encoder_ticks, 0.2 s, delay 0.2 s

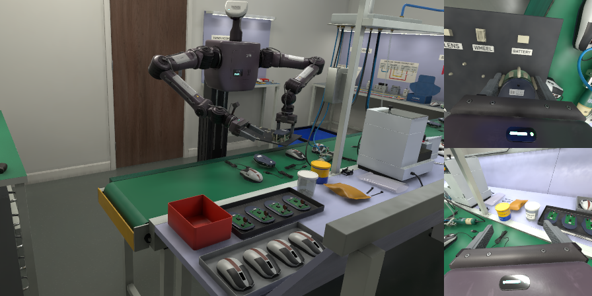R joints 64 78 -105 111 19 -3 -108, 564 -235 204, 82 48 -31, 50 -86 0, 110. L joints 86 51 -113 124 -70 -17 93, 335 190 95, 0 0 -100, 93 37 0, 71. Torso joints 778. Base. Camera 1685 -1273 642, -76 57 -32, 58 81 6
2782,2931,854,3308,2263,2009,817,110,3031,2630,763,3464,1254,1860,3101,71,778,0,0,2048

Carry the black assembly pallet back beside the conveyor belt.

2781,2933,853,3307,2264,2012,816,110,3034,2634,769,3460,1252,1886,3095,61,779,14,-46,1960
